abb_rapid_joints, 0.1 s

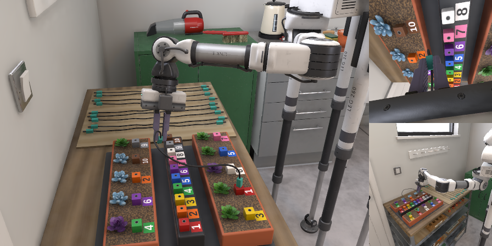R joints -61 99 89 99 99 89 62, 797 150 149, 21 24 -95, -97 19 -17, 11. Torso joints 676. Base. Camera 1015 884 609, -32 -81 -48, -93 37 -1
MoveAbsJ [-60.5,99.3,88.8,98.7,99.4,88.9,61.5], vmax, fine, tool0;
g_MoveTo 10.8;
Set_torso [676.5];
Set_base [0.0,0.0,0.0];

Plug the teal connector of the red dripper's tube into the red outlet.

MoveAbsJ [-63.8,101.3,91.9,98.6,105.1,86.0,70.3], vmax, fine, tool0;
g_MoveTo 0.0;
Set_base [0.1,0.1,0.0];
